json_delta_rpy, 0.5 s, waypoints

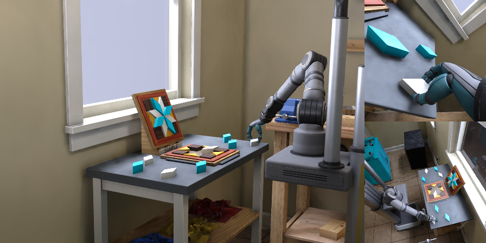R 420 -338 27, 1 0 -100, 94 -34 1, 39, tips 13 13 105, 18 64 105, 4 64 105. Base. Camera -437 1891 527, 49 -86 -17, -87 -49 1

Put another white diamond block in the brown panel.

{"arm": {"position": {"x": 0.5, "y": 1.3, "z": 13.4}, "grip": 0.26, "thumb": {"thumb_x": 0.0, "thumb_y": 5.7, "thumb_z": -0.8}, "index": {"index_x": 0.0, "index_y": -3.4, "index_z": 0.0}, "middle": {"middle_x": 0.0, "middle_y": -3.8, "middle_z": 0.0}}, "base": {"forward": -0.9, "left": 0.0, "turn_left": 0.0}}
